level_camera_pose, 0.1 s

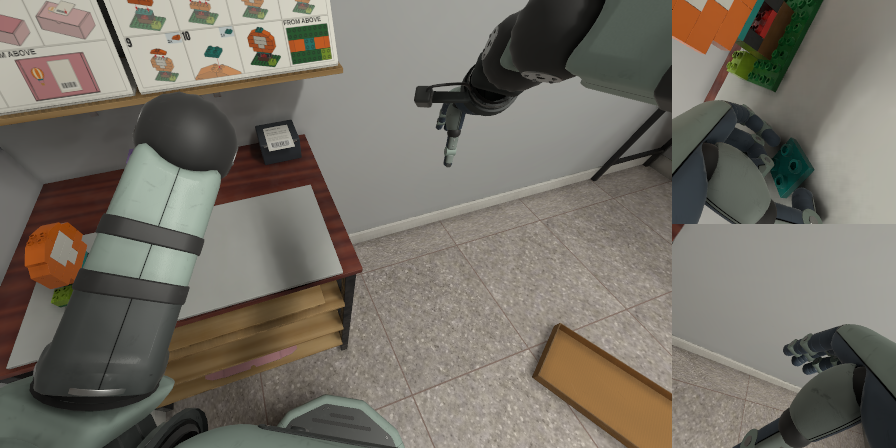R 183 294 400, 0 100 0, 14 0 99, 81, tips 13 -10 103, 18 89 104, 3 90 105, -11 90 102. L -416 591 230, -1 100 -1, 100 1 -2, 28, tips 13 -11 90, 13 -68 91, 5 -37 62, -9 -34 56. Base. Camera 1398, 0 79 61, 100 0 0
R546573350500600500514500599081t500500500i500500500m500500500r500500500 L396648307499600499600501498028t500500500i500500500m500500500r500500500 B500500500

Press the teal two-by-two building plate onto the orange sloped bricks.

L396648307499600499600501498027t500499500i500503500m500500499
